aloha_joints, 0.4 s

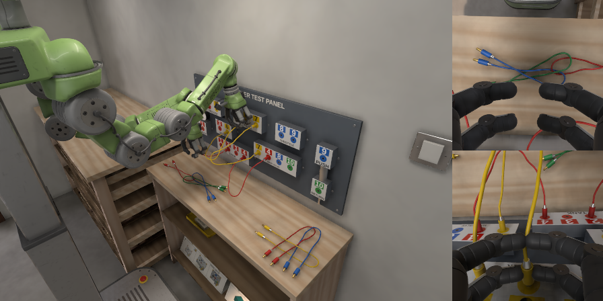R joints -9 27 53 40 109 150 35, 639 -149 305, 14 -13 -98, 5 99 -12, 0, tips 19 -7 130, 18 5 130, -18 11 130, -18 -12 130. L joints -29 -3 65 50 122 145 61, 478 -22 185, 0 0 -100, 0 100 0, 20, tips 19 18 131, 18 -18 130, -18 -18 130, -18 18 131. Torso joints 766. Base. Camera -58 -906 805, 54 67 -51, 75 -65 -6
[-0.504, -0.051, 1.135, 0.864, 2.130, 2.538, 1.064, 0.16, 0.019, 0.018, 0.131, 0.018, -0.018, 0.130, -0.018, -0.018, 0.130, -0.018, 0.018, 0.131, -0.154, 0.478, 0.922, 0.700, 1.908, 2.610, 0.616, 0.00, 0.019, -0.007, 0.130, 0.018, 0.005, 0.130, -0.018, 0.011, 0.130, -0.018, -0.012, 0.130, 0.766, 0.000, 0.000, 0.000]

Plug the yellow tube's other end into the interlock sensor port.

[-0.503, -0.047, 1.132, 0.863, 2.132, 2.537, 1.065, 0.16, 0.019, 0.018, 0.130, 0.018, -0.019, 0.130, -0.018, -0.018, 0.130, -0.018, 0.019, 0.131, -0.155, 0.458, 0.899, 0.761, 1.939, 2.562, 0.640, 0.00, 0.019, 0.015, 0.110, 0.018, -0.028, 0.097, -0.018, -0.022, 0.100, -0.018, 0.021, 0.101, 0.766, 0.000, 0.000, 0.000]
